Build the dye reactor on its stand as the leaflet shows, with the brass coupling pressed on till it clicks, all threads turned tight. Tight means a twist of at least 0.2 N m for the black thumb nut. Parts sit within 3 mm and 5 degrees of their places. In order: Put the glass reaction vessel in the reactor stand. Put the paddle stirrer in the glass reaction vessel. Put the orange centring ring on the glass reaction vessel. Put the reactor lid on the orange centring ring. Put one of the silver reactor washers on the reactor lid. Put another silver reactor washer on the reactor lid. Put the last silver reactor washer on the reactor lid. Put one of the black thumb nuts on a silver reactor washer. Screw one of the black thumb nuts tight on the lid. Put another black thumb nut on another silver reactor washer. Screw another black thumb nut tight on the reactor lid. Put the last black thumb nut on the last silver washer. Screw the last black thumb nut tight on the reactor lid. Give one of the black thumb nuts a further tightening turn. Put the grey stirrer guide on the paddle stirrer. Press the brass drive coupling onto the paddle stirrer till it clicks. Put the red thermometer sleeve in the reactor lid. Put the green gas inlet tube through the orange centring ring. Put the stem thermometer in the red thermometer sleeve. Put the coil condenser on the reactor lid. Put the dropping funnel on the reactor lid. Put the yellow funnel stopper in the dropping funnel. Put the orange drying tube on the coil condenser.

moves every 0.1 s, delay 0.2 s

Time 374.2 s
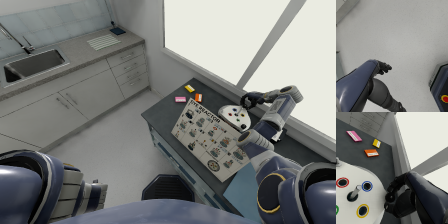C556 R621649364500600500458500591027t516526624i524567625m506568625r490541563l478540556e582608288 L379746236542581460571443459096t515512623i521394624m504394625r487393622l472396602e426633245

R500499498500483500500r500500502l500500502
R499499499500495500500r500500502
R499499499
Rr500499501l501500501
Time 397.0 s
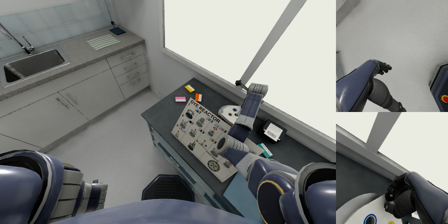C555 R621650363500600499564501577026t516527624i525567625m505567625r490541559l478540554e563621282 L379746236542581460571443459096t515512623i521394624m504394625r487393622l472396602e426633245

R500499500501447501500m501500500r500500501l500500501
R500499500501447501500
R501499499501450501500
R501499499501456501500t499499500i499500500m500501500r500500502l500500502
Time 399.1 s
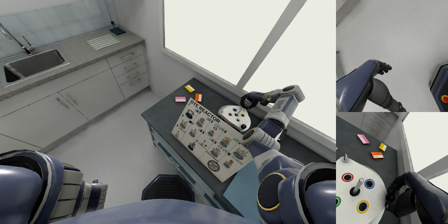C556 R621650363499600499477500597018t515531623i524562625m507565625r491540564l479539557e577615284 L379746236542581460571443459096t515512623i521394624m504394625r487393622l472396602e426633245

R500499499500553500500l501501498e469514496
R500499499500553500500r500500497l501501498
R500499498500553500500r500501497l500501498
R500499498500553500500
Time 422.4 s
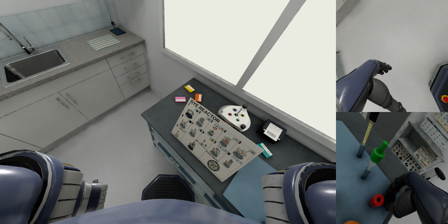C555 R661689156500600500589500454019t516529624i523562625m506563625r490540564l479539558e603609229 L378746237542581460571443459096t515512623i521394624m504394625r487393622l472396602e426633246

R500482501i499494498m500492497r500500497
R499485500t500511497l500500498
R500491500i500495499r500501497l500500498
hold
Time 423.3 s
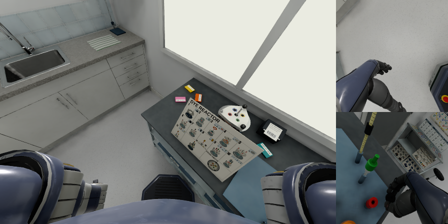C555 R661681156500600500589500454018t516529624i524561625m506563625r490541557l478540552e605608232 L378746237542581460571443459096t515512623i521394624m504394625r487393622l472396602e426633246

R499483501500494500500r499502499
R499471504500489500500t500514496i499495498
R496463508500484500500m500491496e506493505
R494461515500481500500t499515496m500490496e507493507
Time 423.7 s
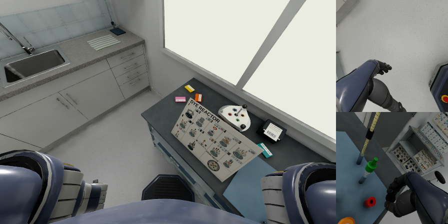C555 R661675157500600500593500462017t516529624i524560625m506563625r490543556l478541551e605608233 L378746237542581460571443459096t515512623i521394624m504394625r487393622l472396602e426633246

R491463522501480500500t499516495
R488467530501479500500
R485473537501479500500t500516495m499489495
R482479543501479500500
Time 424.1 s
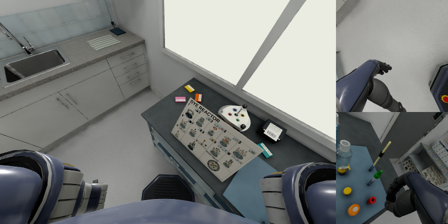C555 R657659166500600500600499491017t515530624i524560624m507563626r490543556l478541551e607606237 L378746237542581460571443459096t515512623i521394624m504394625r487393622l472396602e426633246

R479483548501479501500e492509526
R479485551501479501500e490509527
R479486551501479500500e487510526
R478486551501479500500e485511525
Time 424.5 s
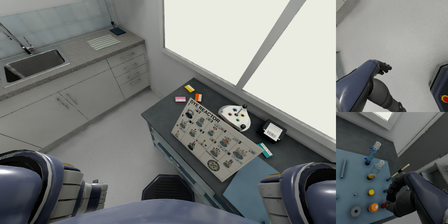C555 R649650186501600500598500522017t515530624i523560624m506563625r490543556l478541551e604610248 L379746237542581460571443459096t515512623i521394624m504394625r487393622l472396602e426633246

R478486551501479501500e484510524
R478487552501479501500e482510523
R478487552501479501500e481509522
R481488545501481501500e495493528
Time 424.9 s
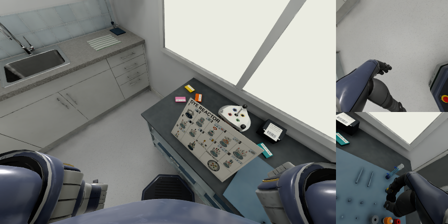C555 R640644209501600499586499551017t515530624i523560624m506563625r490543556l478541551e596615260 L379746237542581460571443459096t515512623i521394624m504394625r487393622l472396602e426633246

R486490535501485501500e520462539
R488492530501488501500e528448541
R488493530501488501500e518453535
R485490536501485501500e508456534
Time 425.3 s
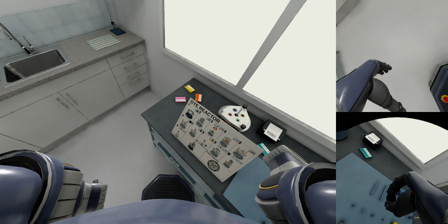C555 R633639227501600500570499572017t515530624i523560624m506563625r490543556l478541551e600603275 L379746237542581460571443459096t515512623i521394624m504394625r487393622l472396602e426633246

R481487545501481501500e499455539
R478486551500479501500e487460541
R478486551500479501500e479464540
R479486551500479501500e475460537
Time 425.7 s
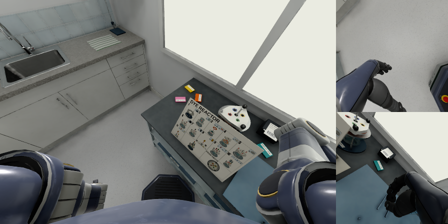C555 R626635244501600500551499586017t515530624i523560624m506563625r490543556l478541551e599585291 L378746237542581460571443459096t515512623i521394624m504394625r487393622l472396602e426633246

R479485551500479501500e472449534
R479485550501479501500e468443532
R478485550501480501500e464439524
R478485550500480501500e460439517
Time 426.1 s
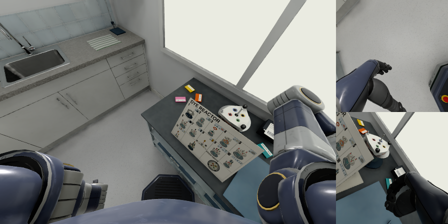C555 R617628267501600501521499598017t515530624i523560624m506563625r490543556l478541551e587565306 L379746237542581460571443459096t515512623i521394624m504394625r487393622l472396602e426633245

R479485550500479501500e455456514
R479485549500479500500e452477511
R480486549500479500500i499498500m500488495e451486509
R480486550501479500500e455488505
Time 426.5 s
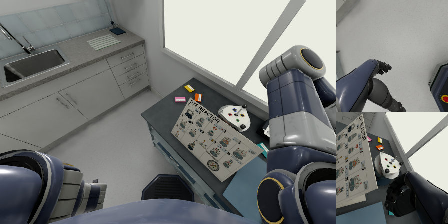C555 R608622289500600500490500599017t515530624i523560624m506563625r490543556l478541551e567546313 L379746237542581460571443459096t515512623i521394624m504394625r487393622l472396602e426633245

R480485550501480500500e458489502
R480485550501480501500e464490500
R479486549500480501500e470493498
R480486549500480500500e475494497
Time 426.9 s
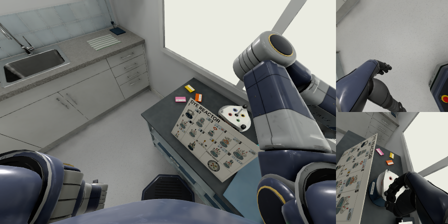C555 R599616312499600500459500591017t515530624i523560625m507563625r490543556l478541551e549541314 L379746236542581460571443459096t515512623i521394624m504394625r487393622l472396602e427633245

R481487548501479500500e481497498
R482491546501479500500e490500499
R483496543501480501500e495502500
R485503537501480501500
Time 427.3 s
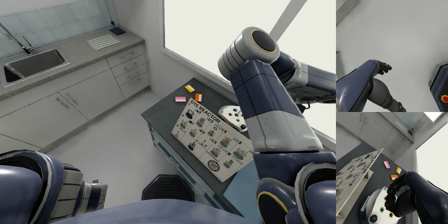C555 R590611336500600500430500571017t515530624i523560625m507563625r490543556l478541551e541539314 L379746236542581460571443459096t515512623i521394624m504394625r487393622l472396602e426633245

R487510531501480500500
R489518526501480500500
R491525521501480500500
R494533515501479500500e515524505
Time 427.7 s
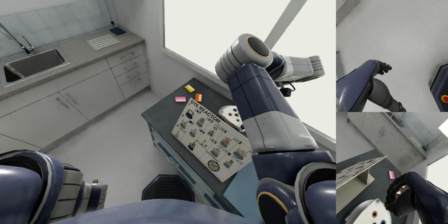C556 R584615348499600500413499550017t515530624i523560625m507563625r490543556l478541551e542545315 L379746236542581460571443459096t515512623i521394624m504394625r487393622l472396602e427633245

R497540510501479501500t499515495m499487494e518529504
R499544505500481501500e519533503
R500545501500483500500e515532500
R500536500501486500500e513526499
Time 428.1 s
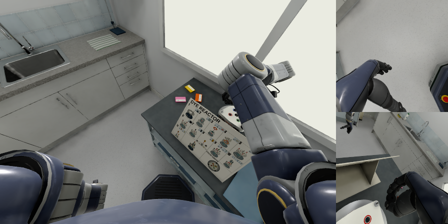C556 R582632354498600499402499521017t515530624i523560625m507563625r490543556l478541551e549558317 L379746236542581460571443459096t515512623i521394624m504394625r487393622l472396602e427633245

R500525499501490500500e511519499
R500513498e505508499
R500504498501499500500e502503500
hold
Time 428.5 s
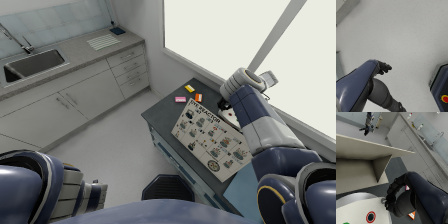C556 R582644354499600499400499505017t515529624i523560625m507563625r490543556l478541551e553566316 L379746236542581460571443459096t515512623i521394624m504394625r487393622l472396602e426633245

R500499499
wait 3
R501499498
hold
hold
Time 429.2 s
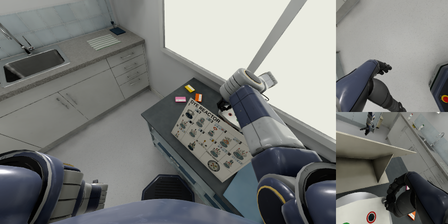C556 R582644354499600500400499505017t515529624i523560625m507563625r490543556l478541551e553566316 L379746236542581460571443459096t515512623i521394624m504394625r487393622l472396602e427633245

hold
R500500498
hold
R501501498501500501500
R501501498
R501501498501500501500
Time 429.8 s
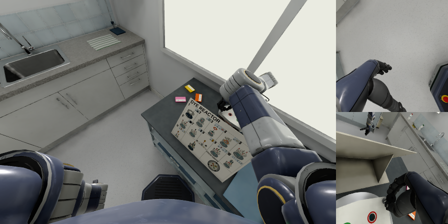C556 R583644353498600500400498505017t515529624i523560625m507563625r490543556l478541551e553566316 L379746236542581460571443459096t515512623i521394624m504394625r487393622l472396602e427633245

R501501499
hold
R500500499
R499500499
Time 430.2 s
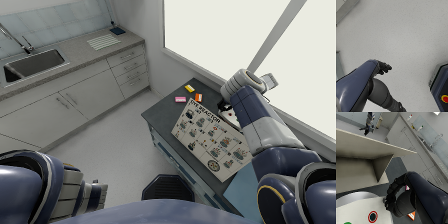C556 R583645353497600501400497505017t515529624i523560625m507563625r490543556l478541551e554566316 L379746236542581460571443459096t515512623i521394624m504394625r487393622l472396602e427633245

hold
R499500498
hold
R501499498
hold
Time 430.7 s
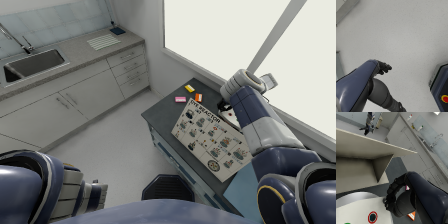C556 R582645353497600501400497505017t515529624i523560625m507563625r490543556l478541551e553566316 L379746236542581460571443459096t515512623i521394624m504394625r487393622l472396602e427633245

R502500498
R501500499
Rt499515496i500499500m499487494
R500500500
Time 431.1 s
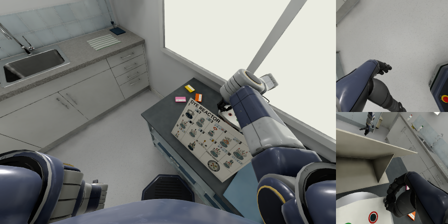C556 R583645353497600501400497505017t515529624i523560625m507563625r490543556l478541551e554567316 L379746236542581460571443459096t515512623i521394624m504394625r487393622l472396602e427633245

hold
hold
R500501498
R500502498
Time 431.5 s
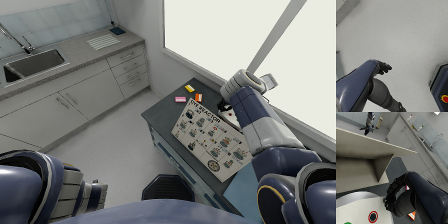C556 R583645353497600501400497505017t515529624i523560625m506563625r490543556l478541551e554567316 L379746236542581460571443459096t515512623i521394624m504394625r487393622l472396602e427633245

hold
R500500499
hold
hold
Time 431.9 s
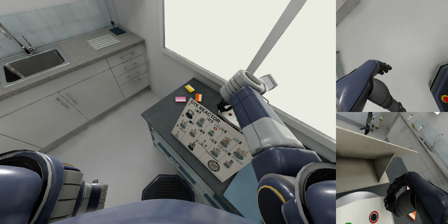C556 R583646353497600501400497505017t515529624i523560625m506563625r490543556l478541551e554567316 L379746236542581460571443459096t515512623i521394624m504394625r487393622l472396602e427633245

R500500499500502500500
R500501499500504500500
R500501499500505500500
R500500499500506500500
R500500499500506500500
R500501499500505500500
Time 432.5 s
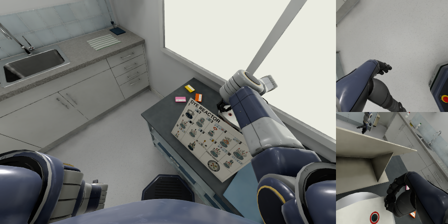C556 R583647353497600501401497511017t515529624i523560625m506563625r490543556l478541551e553567316 L379746236542581460571443459096t515512623i521394624m504394625r487393622l472396602e427633245

R500501499500505500500
R500501499500506500500
R500501499501506500500
R500501499501505500500
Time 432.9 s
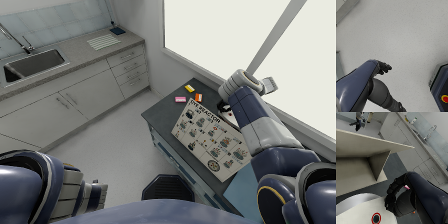C556 R583647353498600501402497520017t515529624i523560625m506563625r490543556l478541551e552567316 L379746236542581460571443459096t515512623i521394624m504394625r487393622l472396602e427633245

R500500499500505500500
R500500499500506500500e498495500
R500502499500504500500
R500504499500502500500
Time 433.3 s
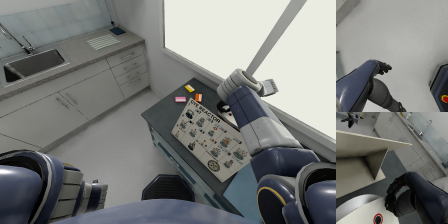C556 R582648353498600502404497528017t515529624i523560625m506563625r490543556l478541551e551565316 L379746236542581460571443459096t515512623i521394624m504394625r487393622l472396602e426633245

hold
R500500499500501500500
hold
hold
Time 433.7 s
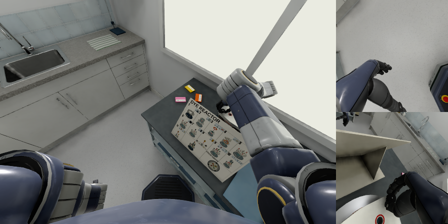C556 R582649353498600502405497531017t515529624i523560625m506563625r490543556l478541551e551566316 L379746236542581460571443459096t515512623i521394624m504394625r487393622l472396602e426633245

Re499507500
R501500499e494518498
Re491527496
Re491530494
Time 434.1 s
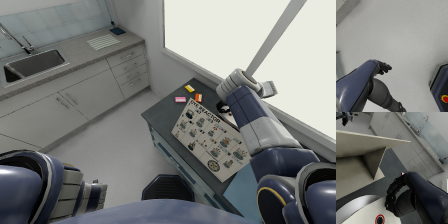C556 R582649353498600502405497532017t515529624i523560625m506563625r490543556l478541551e549569316 L379746236542581460571443459096t515512623i521394624m504394625r487393622l472396602e427633245

Re494530493
Re496529492
Re499529491
Re501528489
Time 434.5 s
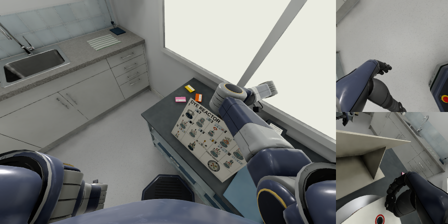C556 R582649353498600502405498532017t515529624i523560625m506563625r490543556l478541551e546582313 L379746236542581460571443459096t515512623i521394624m504394625r487393622l472396602e427633245

Re503527488
Re505526488
Re507525488
Re509523487
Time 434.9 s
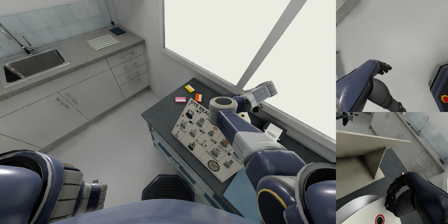C556 R582649353498600501405498532017t515529624i523560625m506563625r490543556l478541551e547594308 L379746236542581460571443459096t515512623i521394624m504394625r487393622l472396602e426633245

Re510522486
Re512520486
Re513519486
Re514517486
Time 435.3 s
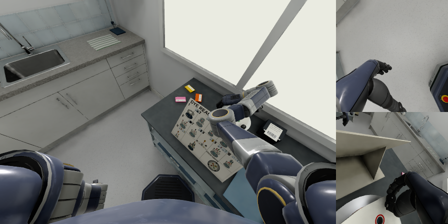C556 R582649353498600501405498532017t515529624i523560625m506563625r490543556l478541551e551604302 L379746236542581460571443459096t515512623i521394624m504394625r487393622l472396602e427633245

Re515515486
Re516513486
Re517512486
Re513509489
